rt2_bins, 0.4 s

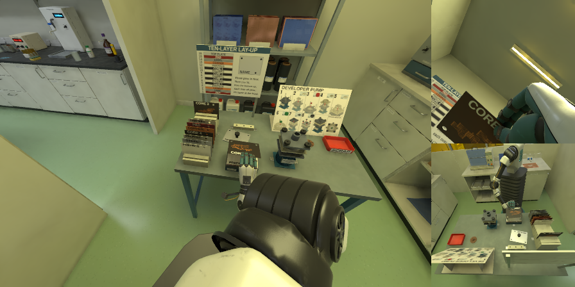R 225 -521 137, 52 -85 8, 5 13 99, 0, tips 15 43 123, 20 54 125, 5 52 125, -12 51 120, -27 51 109. Base. Head -52 46. Camera 39 -68 706, 43 -54 -72, -78 -62 0

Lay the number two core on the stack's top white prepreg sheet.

0 129 129 107 106 132 120 254 128 128 128 128 128 128 128 128 128 127 129 129 128 128 128 128 128 128 128 128
